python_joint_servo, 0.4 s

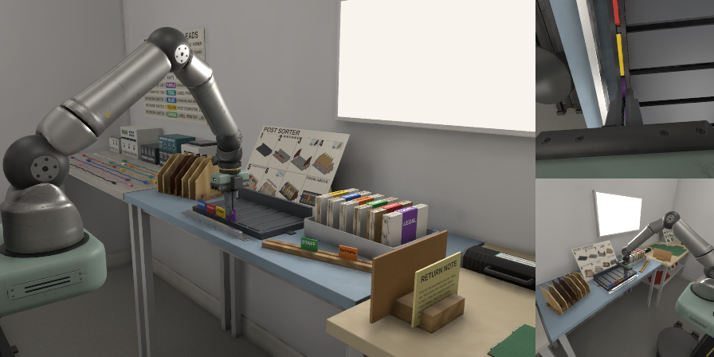R joints -3 48 19 92 -20 44 -61, 588 157 849, 0 0 -100, 100 3 0, 3. Torso joints 527. Base. Camera -142 -975 1238, 60 77 -21, 79 -61 0
arm.servo_j([-0.054, 0.833, 0.326, 1.599, -0.348, 0.768, -1.066])
arm.gripper.move(0.003)
torso.move(0.527)
base.move(0.000, 0.000, 0.000)

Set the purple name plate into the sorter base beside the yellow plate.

arm.servo_j([-0.058, 0.853, 0.320, 1.598, -0.355, 0.749, -1.062])
arm.gripper.move(0.000)
